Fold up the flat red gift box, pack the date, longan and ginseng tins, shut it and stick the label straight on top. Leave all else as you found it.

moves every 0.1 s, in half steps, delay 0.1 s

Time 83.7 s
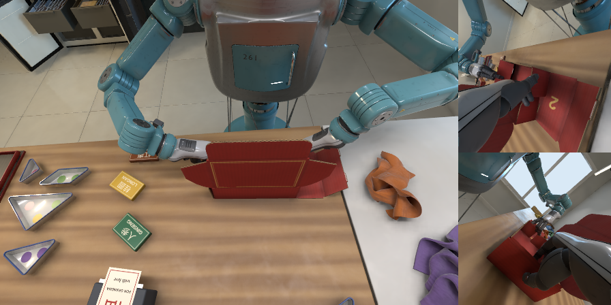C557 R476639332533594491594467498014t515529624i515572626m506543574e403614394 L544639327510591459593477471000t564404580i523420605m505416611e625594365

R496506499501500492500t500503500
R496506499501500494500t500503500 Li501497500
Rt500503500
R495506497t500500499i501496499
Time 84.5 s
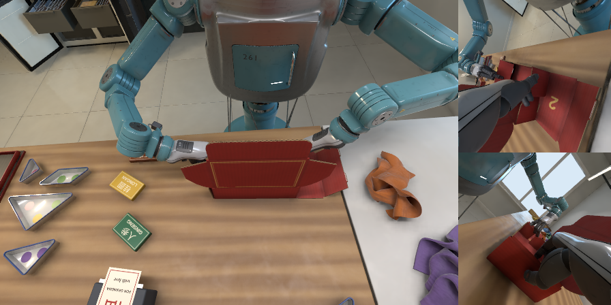C557 R476639332537592491593463499010t515533623i515573625m506544572e403615395 L544639327510591459593477471000t564404580i523419604m505417611e625594365

hold
Rt500502500i501493499
R496502499t500501500i500497500m500500501 Li502498502
R496500499t500499500i500501500 Lm500501501
Rt500498500i500501500
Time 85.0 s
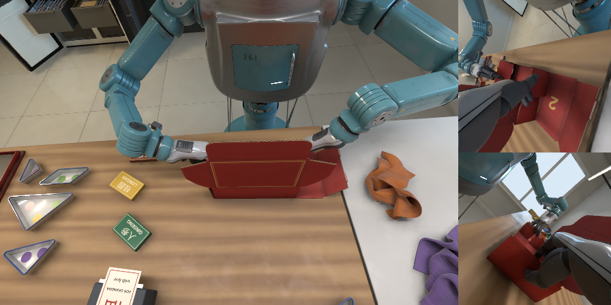C557 R476639333537592491593463499010t515533623i515573626m506544571e403615395 L544639327510591460593477470000t564404580i523420605m505416611e625594365

Ri500501500 Li502497501
hold
Lm500501501
Ri500499499
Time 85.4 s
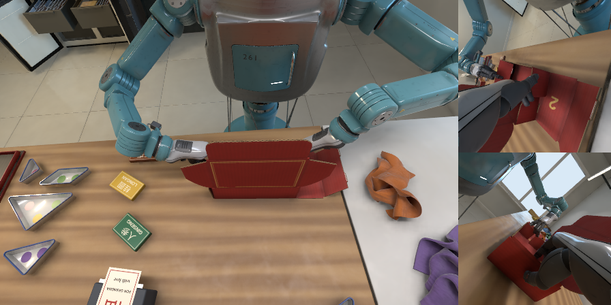C557 R475639333537592491593463499014t515531623i515576626m506544571e403615395 L544639327510591460593477471000t564404580i523420605m505416611e625594365

Ri500498499
Rt500498501i501497499m500500503 Li501496501
Rt500501501i501499500
hold
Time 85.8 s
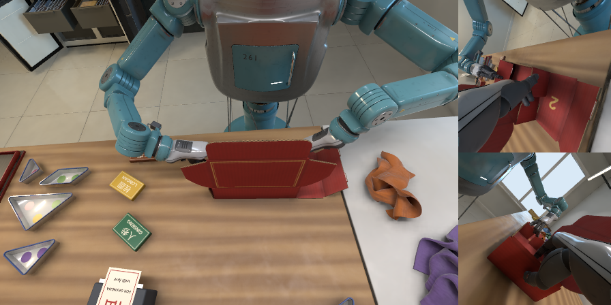C557 R475639333537592491593463499015t515530624i515576625m506544573e403615395 L544639327510591460593477471000t564404580i523420605m505416611e625594365

R500504498t500503500i500500501
Rt500504500i500499500
Ri500499500
R500502498t500503500 Lm499501501
Rt500501499i500496499
Rt501504498i501491499m500500498
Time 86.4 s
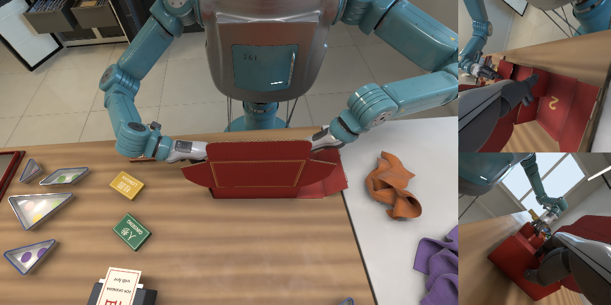C557 R475639332537592491593462499011t515534624i515578626m506544574e403615395 L544639327510591459593477471000t564404580i523420605m505416611e625594365

Rm500500497 Li502497500
Rt500504499
R500504498t500504499m500500497
Li502497501
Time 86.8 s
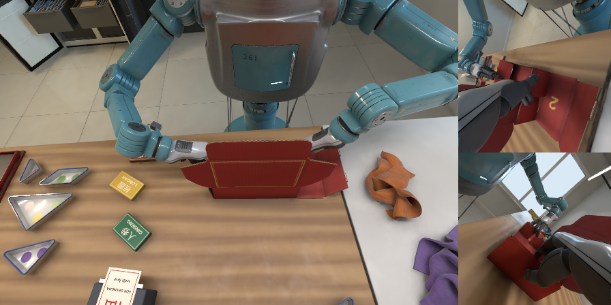C557 R475639332537592491593462499010t515534624i515576625m506544571e403615395 L544639327510591459593477470000t564404580i523420605m505416611e625594365

hold
R500504500
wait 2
Ri503496500
R500504498i503496501
hold
R502504500 Lm500502500
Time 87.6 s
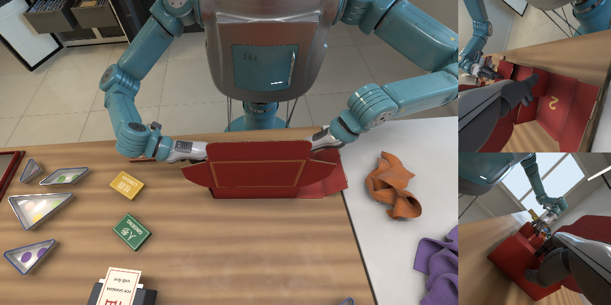C557 R475639332537592491593462498010t515535624i517576626m506544570e403616395 L544639327510591459593477470000t564404580i523420605m505415611e625594365

Ri501494500
Lm500503500
Li502497502
Lm500502501
